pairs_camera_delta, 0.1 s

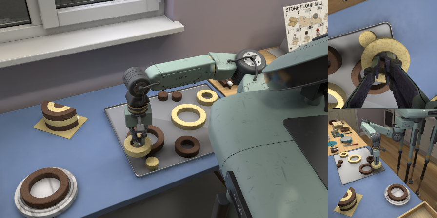R -83 113 1105, -1 78 62, -99 9 -13, 9. Base. Camera 872, 2 -78 -62

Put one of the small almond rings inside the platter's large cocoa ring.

position x=-49 y=+14 z=-22 rotation rx=+0.1 ry=-0.3 rz=+0.3 grip=+1 | base forward=+0 left=+0 turn_left=+0.0
